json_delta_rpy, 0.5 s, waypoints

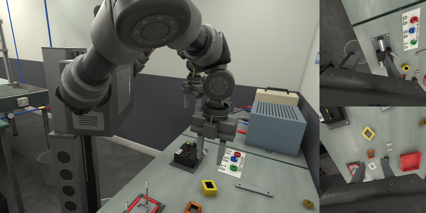R 455 -308 183, 0 0 -100, 90 -43 0, 44. L 436 66 205, 0 1 -100, 57 -82 -1, 70. Base. Camera 340 -759 466, -6 95 -30, 100 8 4

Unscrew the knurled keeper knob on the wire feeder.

{"right": {"position": {"x": 0.0, "y": -0.1, "z": 0.2}}, "left": {"position": {"x": -26.1, "y": -124.3, "z": -67.1}, "rotation": {"roll": -0.5, "pitch": -0.1, "yaw": -38.0}}, "base": {"forward": 0.1, "left": 0.0, "turn_left": 0.0}}
